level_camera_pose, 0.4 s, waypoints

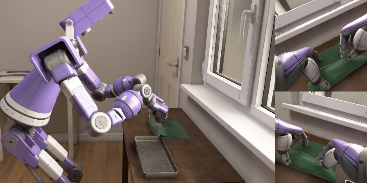R 128 510 1406, -3 94 34, 99 0 10, 0, tips 15 40 125, 24 51 125, 6 51 125, -10 40 66. L 126 521 1504, 2 98 -20, -100 0 -7, 79, tips 15 0 125, 24 -94 126, 6 -94 125, -10 -40 66. Base. Camera 584, 1 25 97, 100 -3 0
R532628601497594534599500510000t500500500i500500500m500500500r500500500 L532630626502598480400500493079t500500500i500500500m500500500r500500500 B500500500

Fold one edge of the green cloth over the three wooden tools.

R533632601t501513495i498493497m499493497r500500497 L531637626501598480400500493088t500504500i500496500m500496500
